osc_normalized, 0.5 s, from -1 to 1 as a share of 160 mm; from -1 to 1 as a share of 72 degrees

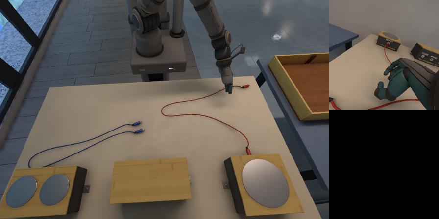R 341 367 61, 10 40 -91, 97 -24 0, 12, tips 15 22 90, 14 57 91, 5 36 62. Base. Camera 752 54 610, -51 1 -86, 5 100 -2

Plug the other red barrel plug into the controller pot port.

[-0.179, 0.361, -0.145, -0.002, -0.002, 0.243, 0.69, 0.000, 0.000, 0.000, 0.000, 0.000, 0.000, 0.000, 0.000, 0.000, 0.000, 0.000, 0.000]
